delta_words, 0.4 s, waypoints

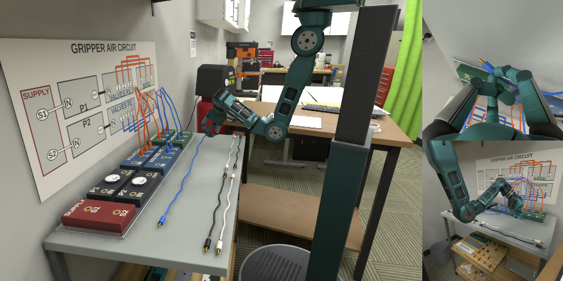R -12 415 1174, -39 89 26, -44 7 -89, 15, tips 0 29 105, 10 6 150, -7 4 149. Base. Camera 1350, 0 36 93, 100 0 0

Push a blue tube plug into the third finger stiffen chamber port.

R right 8 up 14 away 49 tipnear 15 cw 9 tipleft 17 close 2t500500500i486492491m517490486 B500500500
